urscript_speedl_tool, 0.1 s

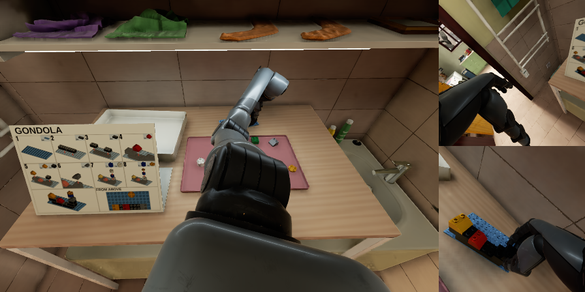R 170 526 765, -5 100 -4, -32 2 95, 26, tips 16 25 123, 25 67 125, 6 67 125, -13 42 57. L -507 246 -32, 0 100 0, 96 0 -27, 96, tips 17 13 122, 29 -106 123, 6 -107 125, -18 -107 121. Base. Head -75 45. Camera 594, 0 70 71, 100 0 0

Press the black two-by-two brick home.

speedl(in_tool([-0.007, 0.004, 0.014, 0.00, 0.00, 0.00]), a=5) # right
rq_move(227) # right
set_thumb([0.000, 0.000, 0.000]) # right
set_index([0.000, 0.000, 0.000]) # right
set_middle([0.000, 0.000, 0.000]) # right
set_ring([0.000, 0.000, 0.000]) # right
speedl(in_tool([0.000, 0.000, 0.000, 0.00, 0.00, 0.00]), a=5) # left
rq_move(0) # left
set_thumb([0.000, 0.000, 0.000]) # left
set_index([0.000, 0.000, 0.000]) # left
set_middle([0.000, 0.000, 0.000]) # left
set_ring([0.000, 0.000, 0.000]) # left
set_base([0.000, 0.000, 0.00])
set_head([0.00, 0.00])
